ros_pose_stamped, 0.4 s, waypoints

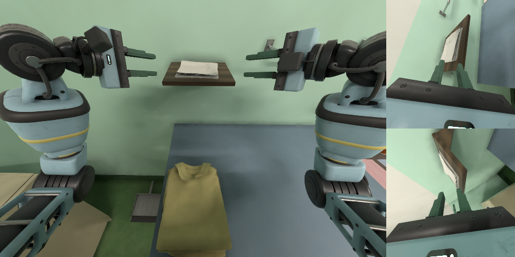R 553 -153 421, 68 68 -27, -37 0 -93, 30. L 560 115 421, 67 -68 -29, -38 1 -92, 30. Base. Head 0 43. Camera 189 0 533, 73 0 -68, 0 -100 0
right_pose: {position: {x: 0.5533, y: -0.1526, z: 0.4209}, orientation: {x: -0.689, y: 0.398, z: -0.155, w: 0.586}}
right_gripper: {position: 0.0296}
left_pose: {position: {x: 0.5605, y: 0.1150, z: 0.4214}, orientation: {x: -0.401, y: 0.694, z: -0.578, w: 0.150}}
left_gripper: {position: 0.0301}
base: {forward: 0.0000, left: 0.0000, turn_left: 0.000}
head: {pan: 0.001, tilt: 0.751}

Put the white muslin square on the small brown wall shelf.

right_pose: {position: {x: 0.5165, y: -0.1611, z: 0.4214}, orientation: {x: -0.685, y: 0.386, z: -0.170, w: 0.594}}
right_gripper: {position: 0.0456}
left_pose: {position: {x: 0.5248, y: 0.1227, z: 0.4230}, orientation: {x: -0.390, y: 0.690, z: -0.587, w: 0.165}}
left_gripper: {position: 0.0461}
base: {forward: 0.0000, left: -0.0002, turn_left: 0.000}
